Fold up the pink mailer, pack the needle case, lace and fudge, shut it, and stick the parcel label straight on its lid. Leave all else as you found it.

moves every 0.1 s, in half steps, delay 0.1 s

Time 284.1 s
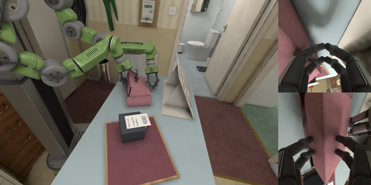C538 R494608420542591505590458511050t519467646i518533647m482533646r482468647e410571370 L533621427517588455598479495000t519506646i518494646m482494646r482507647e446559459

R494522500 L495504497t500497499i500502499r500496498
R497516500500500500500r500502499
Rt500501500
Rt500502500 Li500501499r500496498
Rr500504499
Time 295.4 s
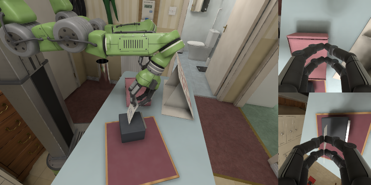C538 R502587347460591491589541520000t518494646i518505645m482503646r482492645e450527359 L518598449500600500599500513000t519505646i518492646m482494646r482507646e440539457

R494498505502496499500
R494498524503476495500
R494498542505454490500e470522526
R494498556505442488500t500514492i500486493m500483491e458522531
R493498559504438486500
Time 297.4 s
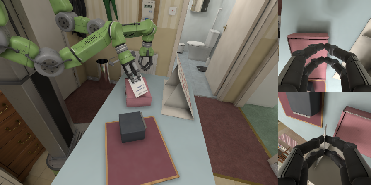C538 R500587394547584473467544583000t518495646i518506645m482503646r482492645e412558370 L518598449500600500599500513000t519505646i518492646m482494646r482507646e441540457

R493508549477444480500
R493510549477446480500
R493514549476446479500
R493518549475448477500
R493522546472448477500
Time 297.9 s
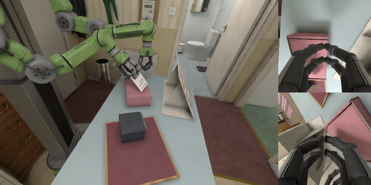C538 R500589408570570486444567549000t518495646i518506645m482503646r482492645e403563365 L518598449500600500599500513000t519505646i518492646m482494646r482507646e441540457

R494522545472448477500
R494522545472450474500 Lt500497499
R493524546471452473500
R493524543472456474500
R494516527483470483500
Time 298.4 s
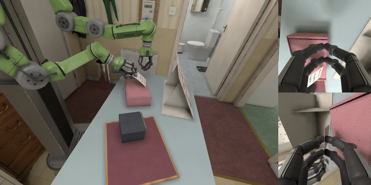C538 R499595420586551504449586504000t518495646i518506645m482503646r482492645e397567358 L518598449500600500599500513000t519505646i518492646m482494646r482507646e441540457

Rt500513493m500484492r500518491
hold
hold
hold
hold
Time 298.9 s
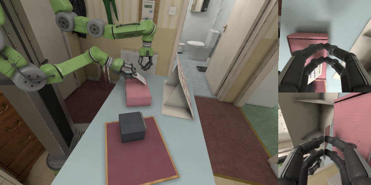C538 R499596423588547510453588495000t518495646i518506645m482504646r482493645e396567356 L518598449500600500599500513000t519505646i518492646m482494646r482507646e441540457

R499500498
hold
R499500498
hold
Lt500498499
Lm500504499
R499514498496498498500 L498500486m500504499r500496499
R502540499490494498500 L498502462m500504498
R500554497490494501500 L497504442
R495550497494496505500 L497506433
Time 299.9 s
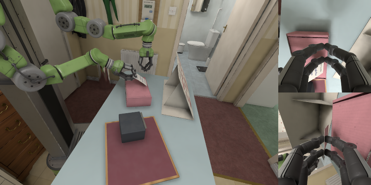C538 R499600422588547510454588491000t518495646i518506645m482504646r482493645e396568356 L517598446500600500599500513000t519505646i518492646m482494646r482507646e441540456

R487540498498498510500 L497512436
R483534499499500514500 L495520440
R483532499497500518500 L493530447
R486532499497500521500 L490542458
R492524499499500517500 L489552467
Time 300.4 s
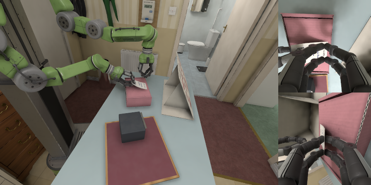C538 R497611422583555510446583488000t518495646i518506645m482504646r482493645e396568357 L517603430500600500599500513000t519505646i518492646m482494646r482507646e442540449

R494510500 L489556475499502498500
L490550482
L493536492
L496524498r500497498
L497520500
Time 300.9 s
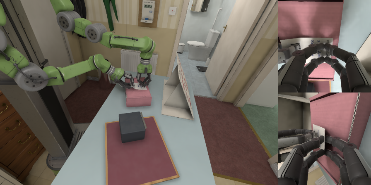C538 R496614421578561509440579487000t518495646i518506645m482504646r482493645e397568357 L515616424500600500599500512000t519505646i518492646m482494646r482507646e441545447

L497518500t500494497i500509496m500510496r500491496
R498500501 Lt500485492i500523488m500522487r500478488
L496516501t500477487i500533479m500533478r500467479
Lt500478487r500467479
hold
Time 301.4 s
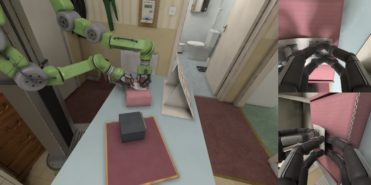C538 R495614421578561509440579487000t518495646i518506645m482504646r482492646e397568358 L516617424501600500599499512000t519503645i518493645m482495645r482505645e442545447

L494518502t500478487i500533479
L494524502m500533478
Rt500507497i500493497m500492497r500510496 L493526501
Rt500501500i500499500m500499500r500501500 Lr500468479
Rt500499500i500501500m500501500r500499500 Lr500467479
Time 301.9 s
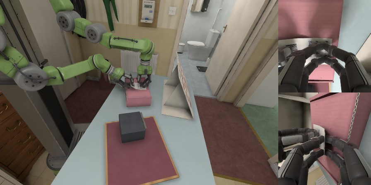C538 R495614421579561509440579487000t519494646i518506645m482504646r482492646e397568358 L516617424502600500599498512000t519503645i518493645m482495645r482505645e442545446

Rt500498500i500502500m500501500r500499500 L494526502498500504500
Rt500498499m500502499r500498499
Rt500497499i500503499m500502499r500498499
Rt500492500i500510500m500511499r500492500
Ri500512501m500510501
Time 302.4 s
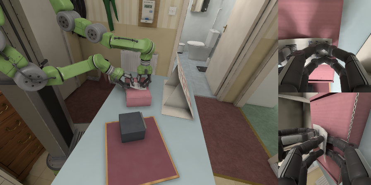C538 R495614422579561509440579487001t519491646i518508645m482506646r482490646e397568358 L516617424501600500599499512000t519502645i518493645m482495645r482505645e443545446

Rt500494501i500511501m500508501r500495501
Ri500508501m500505501
hold
Ri500506501m500504501
Ri500506501
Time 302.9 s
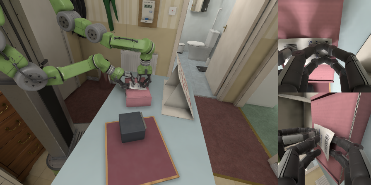C538 R495614422579561510440579487019t519483647i518518646m482515646r482483646e397568358 L516617424501600500599499512000t519502645i518493645m482495645r482504645e443545446

Rm500504501
Rm500504500
R497504497m500504500
R492502497i500505501m500504500
R486502496m500505501
R483502496i500503500
R482500495 Lm500534478
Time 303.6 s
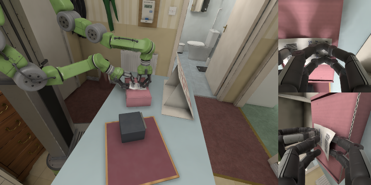C538 R494613422579561510440579487021t519483647i518520648m482516646r482483646e396568357 L516617424501600500599499512000t519502645i518493645m482495645r482504645e442545446

R479500494i500502499
R483500496
R487500498
R486498499i500501501
R482494497i500497500m500500501
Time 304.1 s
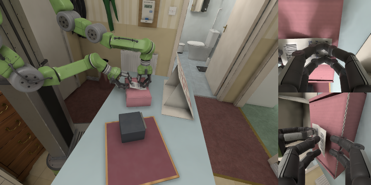C538 R490613421578561509440579487022t519483647i518521647m482519647r482483646e395567354 L516617424501600500599499512000t519502645i518493645m482495645r482504645e443545446

R478492496i500496500m500498500
R477492499m500497500
R483496499m500497499
R492498499
hold
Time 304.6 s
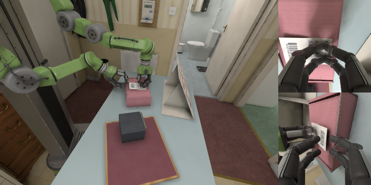C538 R485611420579561509440579487019t519483647i518518647m482518647r482483646e393566351 L516617424501600500599499512000t519502645i518493645m482495645r482504645e443545446

hold
hold
hold
R504502502
R505504503
hold
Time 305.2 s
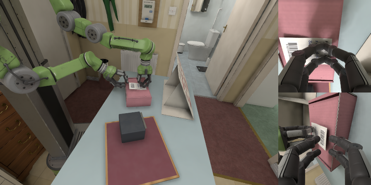C538 R485611420579561509440579487018t519483647i518517647m482517646r482483646e393566351 L516617424501600500599499512000t519502645i518493645m482495645r482504645e443545446

hold
hold
R496470471501506504500t500495500i500505500m500505500r500495500 L491506502
R494440439504510507500t500489500i500510500m500511500r500490500 L489490502
R508436415508512509500t500485500i500515500m500515500r500485500 L472486498m500534478
R523452405508512509500t500484500i500517500m500517500r500483500 L456486496
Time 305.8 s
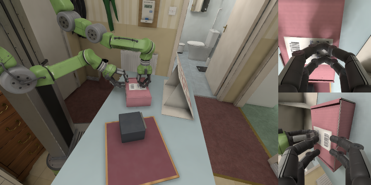C538 R484606415577563507437577490027t519478647i518521647m482521646r482479646e390564348 L515617424500600500599500512000t519503645i518493645m482495646r482505645e442545447

R533464402507514508500 L456502496
R539468402504514507500 L476514500
R544472402505514509500 L493520501
R547476408505512509500 L500516503
R531486441504508505500 L500500500
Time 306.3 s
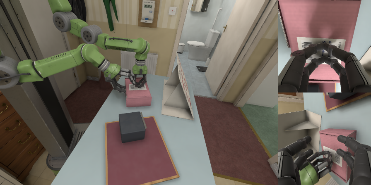C538 R493596390572569504431572502059t519462647i518538647m482538646r482463646e380560352 L508617424500600500599500512000t519503645i518493645m482495646r482505646e435547448

R511494477 L496488501
L476484497
L456488496
L459504496
L477514499
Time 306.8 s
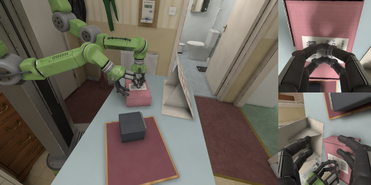C538 R497594382571571503429570506060t518462647i518538647m482538646r482462646e380560356 L504615423500600500599500512000t519503645i518493645m482495646r482505646e431548448

L493518501
L498514501
L500498500t499484491i500526486m500526484r500474485
L494486500m500526485r500475486
L475484498t500478487i500534479m500534477r500466478
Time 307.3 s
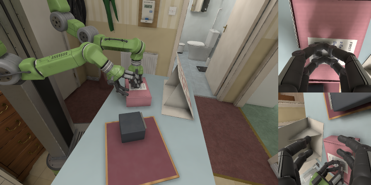C538 R497594382571571502429571506060t518462647i518538647m482538646r482462646e380560356 L501617423500600499599500512000t519503645i518493645m482495646r482505646e429549449

L454490496
L456504496
L477514499
L493518501
Li500533479m500533478r500467478
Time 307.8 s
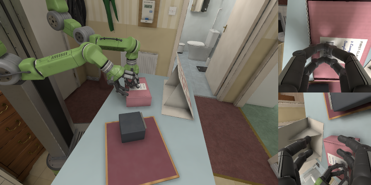C538 R497594382571570502430571506060t518462647i518538647m482538646r482462646e380560356 L494617422500600500599500512000t519503645i518493646m482495646r482505646e423551450

L500486500t499491493i500519488m500519488r500482488
L498460501t500517500i500490499m500489499r500511499
L501426504t500534501i500469501m500470501r500533501
L498412513i500466503m500467502r500533502
L502418538t500521500m500474501r500526501
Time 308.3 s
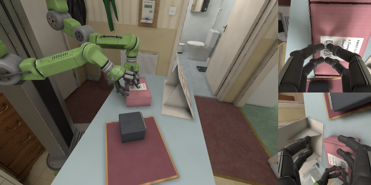C538 R497594382571571502429571506060t519462647i518538647m482538646r482462646e380560356 L495610422500600499599500512017t519518646i518486645m482486645r482514645e422548450

L504434565t500508500i500489500
L507448584i500497499r500504499
L508458591m500499500r500501500
L508464594
L507466587t500499500r500499500
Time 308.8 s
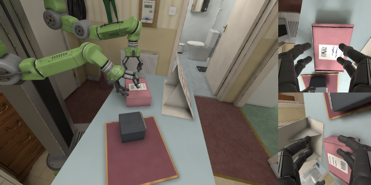C538 R497594382571571503429571506060t519462647i518538647m482538646r482462646e380560356 L496593438500600499599500512062t519539647i518461647m482461647r482539646e422542455

L504478555
Li500501500m500501500
L498498501
hold
hold
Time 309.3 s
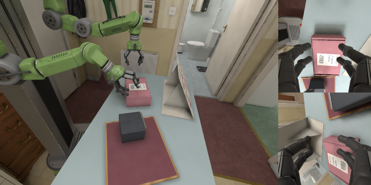C538 R497594382571571502429571506060t519462647i518538647m482538646r482462646e380560356 L497589450500600499599500512061t519539647i518462647m482462647r482539646e422540458

L497500500
R497498500
R496498501
hold
R497498500
hold
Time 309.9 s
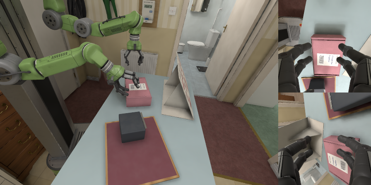C538 R497594382571571502429571506060t518462647i518538647m482538646r482462646e380560356 L497589450500600500599500512061t519539647i518462647m482462647r482539646e422540458

R497498500
hold
hold
hold
hold
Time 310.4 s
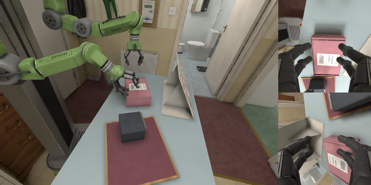C538 R497594382571571502429571506060t519462647i518538647m482538646r482462646e380560356 L497589450500600500599500512061t519539647i518462647m482462647r482539646e422540458

hold
hold
hold
hold
hold
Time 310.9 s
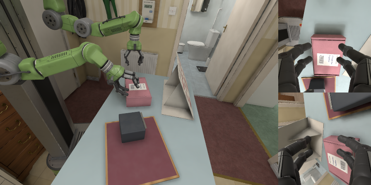C538 R497594382571571502429571506060t519462647i518538647m482538646r482462646e380560356 L497589450500600500599500512061t519539647i518462647m482462647r482539646e422540458

done
